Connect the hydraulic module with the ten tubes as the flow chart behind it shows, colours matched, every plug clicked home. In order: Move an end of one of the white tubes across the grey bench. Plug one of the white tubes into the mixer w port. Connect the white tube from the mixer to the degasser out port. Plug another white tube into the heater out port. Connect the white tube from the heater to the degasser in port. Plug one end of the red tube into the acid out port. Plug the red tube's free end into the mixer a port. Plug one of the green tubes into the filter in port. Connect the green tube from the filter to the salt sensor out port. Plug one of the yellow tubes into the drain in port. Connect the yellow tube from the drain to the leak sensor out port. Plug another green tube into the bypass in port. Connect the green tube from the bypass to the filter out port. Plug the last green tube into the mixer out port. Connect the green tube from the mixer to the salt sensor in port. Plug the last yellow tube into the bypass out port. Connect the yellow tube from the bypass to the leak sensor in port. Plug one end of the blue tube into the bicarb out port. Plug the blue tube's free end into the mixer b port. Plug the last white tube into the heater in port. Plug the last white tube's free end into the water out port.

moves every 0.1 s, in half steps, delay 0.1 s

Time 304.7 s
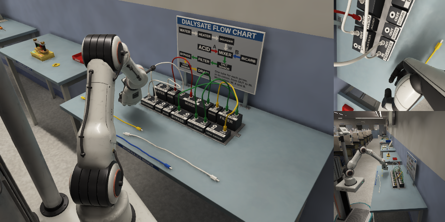C535 R435676566443520579523597492009t525545655i525589657m509562605r486557594l470556584e453571430

R427504530503458456500
R425504530505458454500
R425506530505460454500
R423506532505460456500
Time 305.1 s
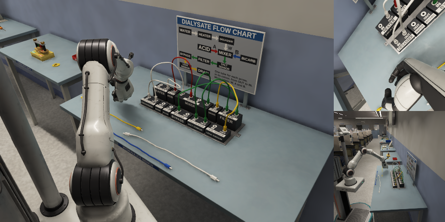C535 R418679572430540559554584507009t525545655i525589657m509562605r486557594l470556584e446576437

R423508530505460454500
R423508528507460454500
R423508526507460454500
R423510524507460454500
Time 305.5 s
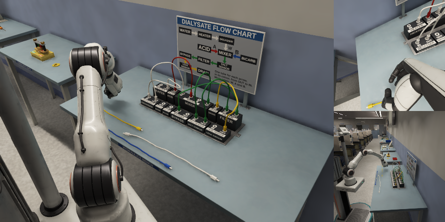C535 R401682578433562539574560530009t525545655i525589657m509562605r486557594l470556584e436584443

R421512522507460452500
R423514520507462452500
R426516518509462452500
R428518516511462454500
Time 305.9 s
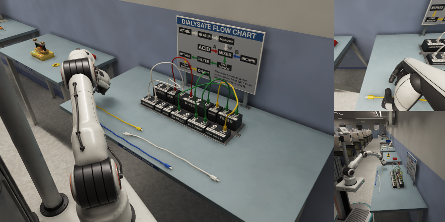C535 R386686583450583524577531556009t525545655i525589657m509562605r486557594l470556584e425596449

R438524512509466460500
R450530507509472468500
R468534503507482478500
R482532500504490488500
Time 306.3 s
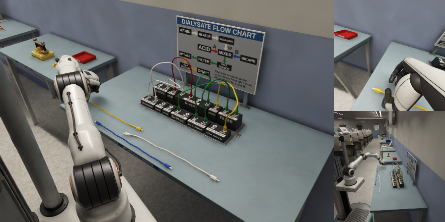C535 R374692585469593520567506574009t525545655i525589657m509562605r486557594l470556584e415609451

R494522498
hold
hold
R502496498
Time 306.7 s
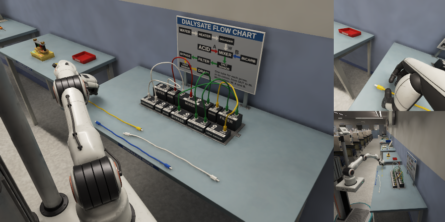C535 R372696586472594520565503576009t525545655i525589657m509562605r486557594l470556584e413613452

hold
hold
hold
R502498498
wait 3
R502508498
R500520496
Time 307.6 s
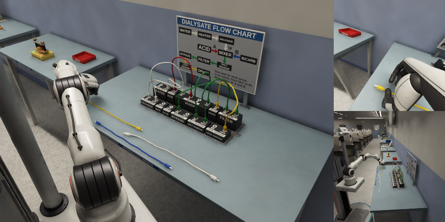C535 R373697586472594520565503576009t525545655i525589657m509562605r486557594l470556584e413613452

R500530496
R500532496
R502530496
R500522498
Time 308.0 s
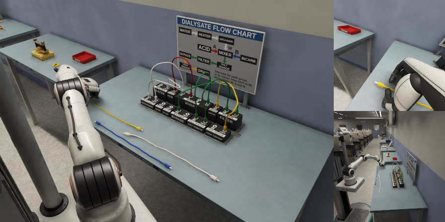C535 R373704585472594520565504576009t525545655i525589657m509562605r486557594l470556584e412616453

R500514498
R502510498
hold
hold
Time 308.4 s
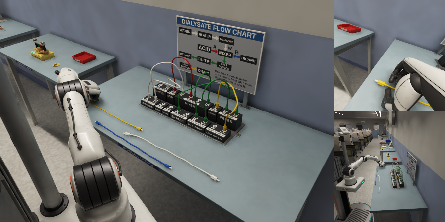C535 R372706586472594520565503576009t525545655i525588656m509562605r486557594l470556584e412618453

hold
R500502496t500504500i500496500
R500504496
Ri500496501
Rt499503500i500496501
Ri500496501
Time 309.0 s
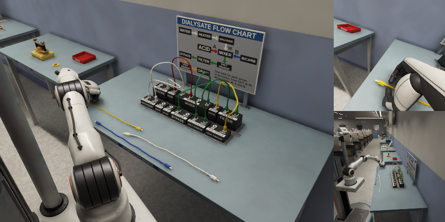C535 R372707586472594520565503576004t525548655i525585656m509562605r486557594l470556584e412618453

Rt500503500i501495500
Rt500503500i500495500
Rt500504500i500495500
Ri500496500
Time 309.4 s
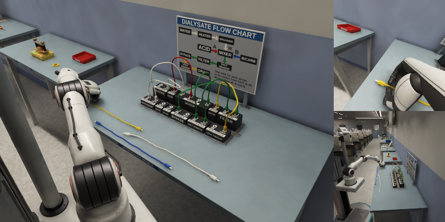C535 R372707586472594520565503576000t525552654i526579656m509562605r486557594l470556584e412618453

R500502496t500503500i501496500
R500496496t500504500i501495500
R500486496t500504500
R500472496t500503498i500496498
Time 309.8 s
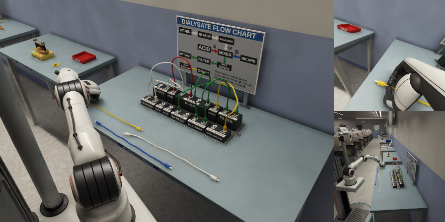C535 R372706586472594520565503576000t525554655i527576657m509562605r486557594l470556584e412618453

R500458498t500509495i501491495m500500496r500500497l500500497
R502452498t501514493i502486492m500499495r500500496l501500496
R502456498t502516492i503486491r500500496
R502474496i503486492m500500495r500500496l501501496
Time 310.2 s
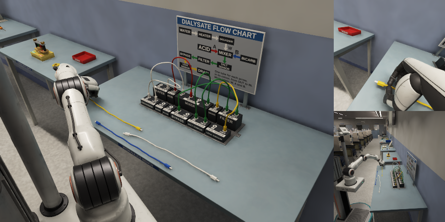C535 R372699585472594520565503576000t525555655i526574657m509562602r486557591l470556582e413614452

R500490498m500500495r500500496
Rt501515492i503486491r500501496l501501497
Rt501516492m500500496r500501496l500501497
Ri503485491m500500496r500501496l500501497
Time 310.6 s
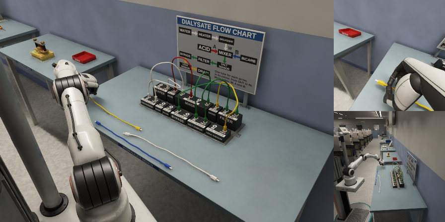C535 R372696585472594520565503576000t525555655i527574657m509561597r486557586l470557578e413613452

R502496496t501517491m500500496r500501496l500501497
R514494482498500496500i503484490m500501496r499501497l500501497
R529492467494500492500r499501497
R547486447490498488500t502518490i503483489m500502498r499502498
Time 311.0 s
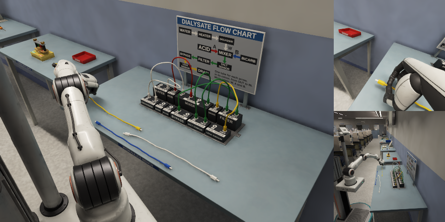C535 R373696584473594519565503576000t526556655i527574657m509562592r486559582l470558574e413611451

R564482430486498484500i503482489m500502498l500501499
R576480416485498480500t502519490r500502499
R586480410483498478500
R592480410483496478500
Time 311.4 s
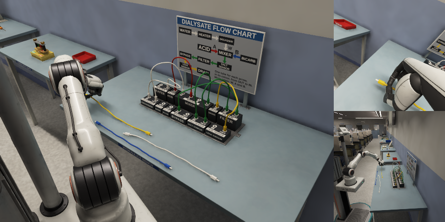C535 R386693570483598511564502576000t525556655i527574657m509564589r486560580l469560572e417594444

R596480410483496476500
R596480416481496475500
R600480419481496475500
R606480423481496475500
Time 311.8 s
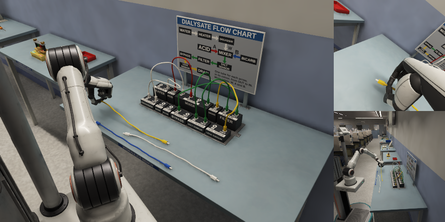C535 R407689551500600500562500578000t525556655i527574657m509564589r486561579l469560572e424579435

R606480427481496473500
R610480429481494473500
R610480433483494474500
R614478439483492474500
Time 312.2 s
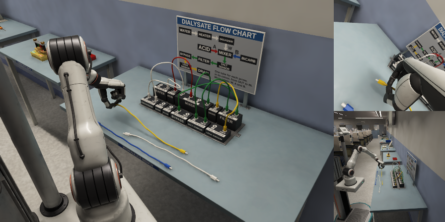C535 R431685534517598488559499581000t525556655i527574657m509564589r486561579l469560572e431569426

R613476445481492471500
R615476451481492471500
R619474455481490469500
R621472461483488470500t502520489
